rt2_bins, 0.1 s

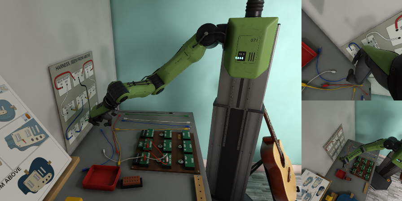R 432 -543 969, -32 -12 -94, 35 -94 0, 10, tips 18 29 106, 18 65 108, 7 44 74, -10 41 66. Base. Camera 1025 8 1412, -82 -42 -38, -45 90 -2

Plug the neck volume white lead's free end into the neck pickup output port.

0 131 137 116 130 118 135 230 128 128 128 128 128 128 128 128 128 128 128 128 128 128 128
